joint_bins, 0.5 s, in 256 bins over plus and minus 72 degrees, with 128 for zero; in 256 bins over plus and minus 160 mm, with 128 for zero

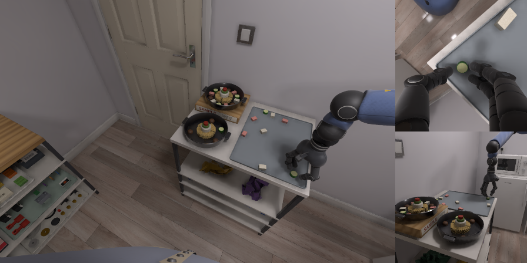R joints 101 46 -122 118 -66 -4 119, 636 -266 50, -1 -1 -100, 76 65 -1, 34, tips 0 -30 177, 15 27 178, -15 27 178. Torso joints 725. Camera 131 19 739, 63 22 -74, 32 -95 -1

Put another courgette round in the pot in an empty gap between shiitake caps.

125 128 128 127 130 125 126 59 128 128 128 128 128 128 128 128 128 128
